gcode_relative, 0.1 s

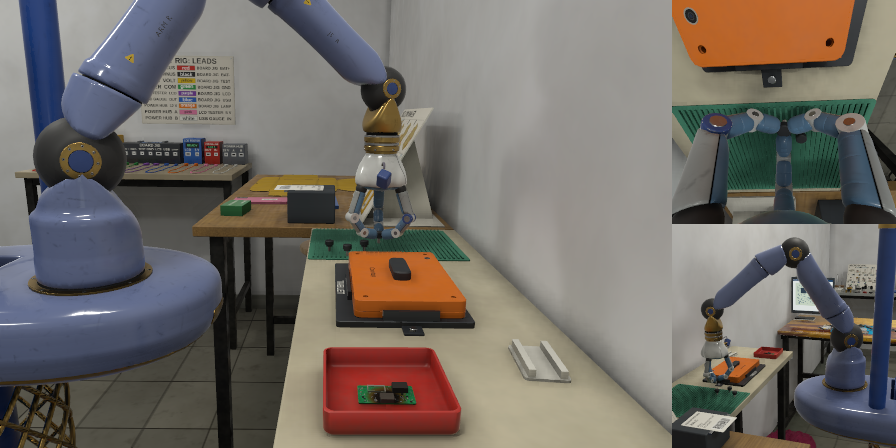R 485 159 837, 1 0 -100, -84 54 -1, 11, tips 0 -14 132, 12 7 131, -11 6 131. Base. Camera 398 -673 1047, 1 98 -22, 100 -1 1

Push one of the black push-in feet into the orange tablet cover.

G91 G1 X-2.9 Y-19.4 Z5.7 A-0.2 B-0.1 C-6.9 S0.0
